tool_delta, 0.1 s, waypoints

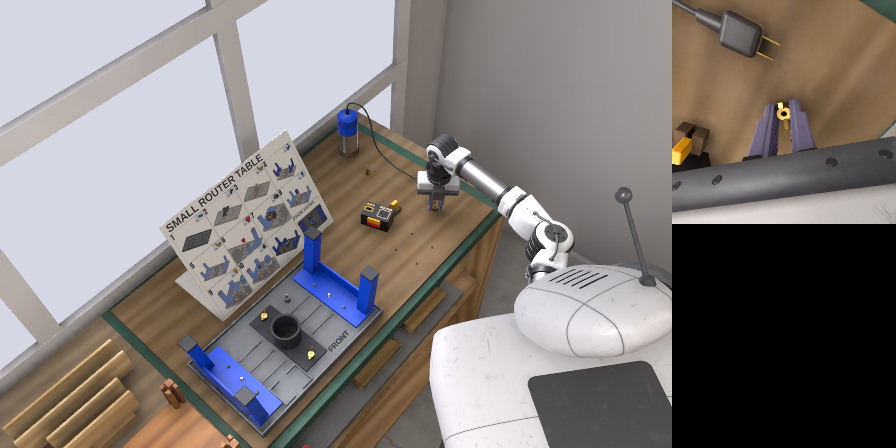R 228 1365 1146, 0 100 1, 100 0 -8, 14. Base. Camera 1392, -3 78 62, 100 4 0

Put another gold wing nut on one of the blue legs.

R497497472500500499486 B500500500
